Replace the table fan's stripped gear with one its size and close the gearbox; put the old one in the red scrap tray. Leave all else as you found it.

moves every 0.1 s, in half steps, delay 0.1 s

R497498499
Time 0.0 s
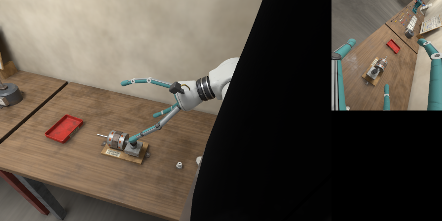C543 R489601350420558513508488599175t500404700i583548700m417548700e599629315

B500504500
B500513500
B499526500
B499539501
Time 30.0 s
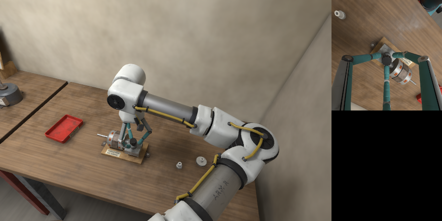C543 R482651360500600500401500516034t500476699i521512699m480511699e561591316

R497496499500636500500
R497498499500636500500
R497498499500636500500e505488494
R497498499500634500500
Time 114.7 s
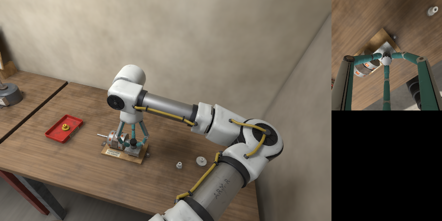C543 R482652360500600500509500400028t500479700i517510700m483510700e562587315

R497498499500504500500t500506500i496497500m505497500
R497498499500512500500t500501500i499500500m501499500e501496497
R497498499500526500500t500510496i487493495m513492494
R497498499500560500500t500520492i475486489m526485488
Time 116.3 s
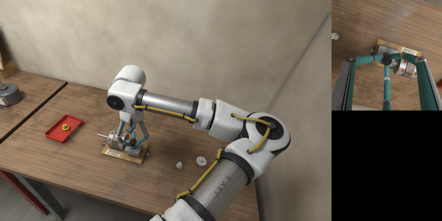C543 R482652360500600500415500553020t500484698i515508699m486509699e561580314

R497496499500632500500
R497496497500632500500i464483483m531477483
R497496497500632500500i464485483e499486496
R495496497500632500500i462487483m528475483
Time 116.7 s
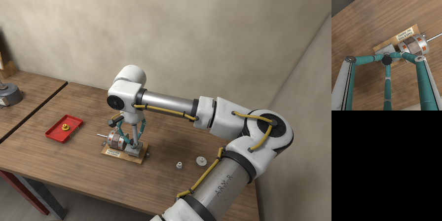C543 R483652360500600500480500598020t500484698i517506699m489511699e561577314

R495496497500626500500
R496496499500588500500e503490495
R496496499500546500500
Ri462487483m528474483
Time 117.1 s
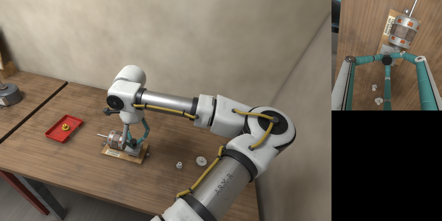C543 R482652360500600500544500590020t500484698i516507699m488510699e561575313

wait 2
Rt500519493i471489488m523481488
Rt500506498i490497497m508493497
Rt500499500i501500500m499500500
R496494499t500499500i501501500m499500500
R496486499t500499500i501501500m499500500
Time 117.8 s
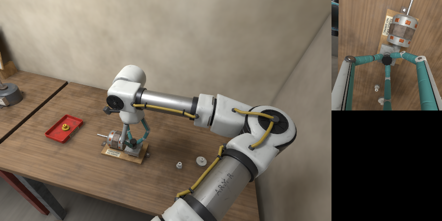C543 R482652360500600500547500588023t500482699i517507699m487511699e561574313

R497474499502500499500t500498500i502501500m499500500
R499456496504500501500t500494500i504503500m494502500
R498438494508500500500t500487500i509506500m487505499
R498418488515500502500t500484500i512509500m484507499
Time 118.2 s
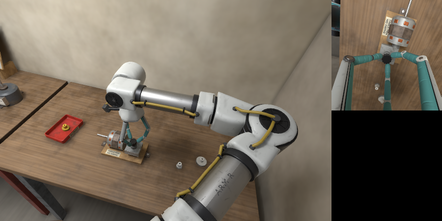C543 R482648360500600501547499588029t500479699i520509699m484512700e561572313

R498406482521500502500t500483501i515510500m484508500e520456456
R500404475523500501500t500485500i514509500m486507500
R501412470521500502500t500491500
R500426473517500501500m495502500
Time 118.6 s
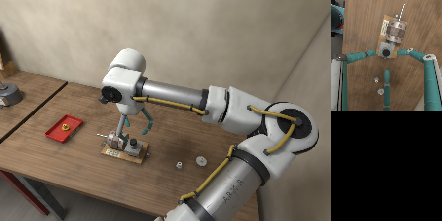C543 R482633358499599512547489588070t500458700i536520699m465521699e563565306

R500442475513500500500
R498458480508500500500
R498470486506500500500i500501500
hold
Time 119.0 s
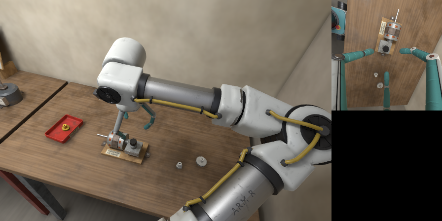C543 R483622355499598522547482586079t500454699i540522699m460523699e566560300

hold
hold
R497498499
hold
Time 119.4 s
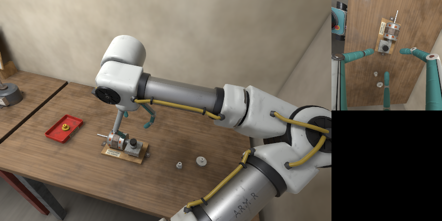C543 R483620354498597523547480586079t500454699i540523699m460523699e566560299

hold
hold
hold
hold
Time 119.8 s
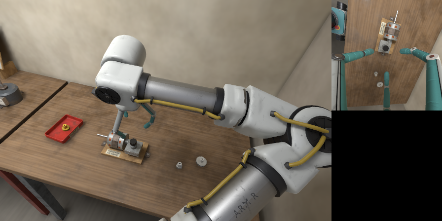C543 R483620354498597523547481586079t500454699i540523699m460523699e566560299

hold
hold
hold
hold
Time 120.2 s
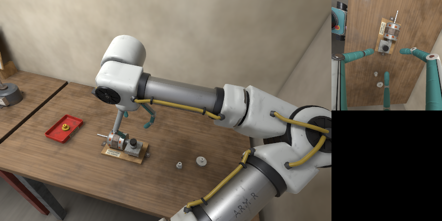C543 R483620354498597523547481586079t500454699i540523699m460523699e566560299

done
